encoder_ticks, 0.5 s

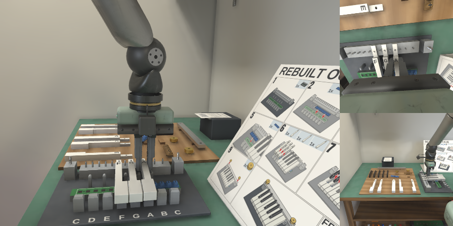R joints 87 24 12 122 -8 35 -68, 140 -406 46, 0 0 -100, -2 -100 0, 12. Torso joints 520. Base. Camera -345 -347 262, 95 -22 -21, -21 -98 4
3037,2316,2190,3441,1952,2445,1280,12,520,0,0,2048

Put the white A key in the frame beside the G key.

3038,2319,2191,3441,1953,2441,1278,27,520,0,0,2048
